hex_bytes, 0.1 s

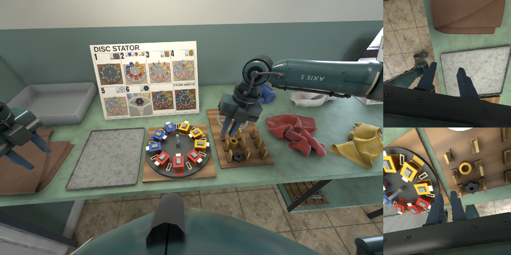R 116 394 359, -21 98 -7, 98 20 -6, 16. L -401 361 242, 0 100 1, 26 -1 96, 41. Base. Camera 508, 0 72 69, 100 0 0

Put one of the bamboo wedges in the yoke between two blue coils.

81781580177D83E7A5DBC800800800800800800A05800800800
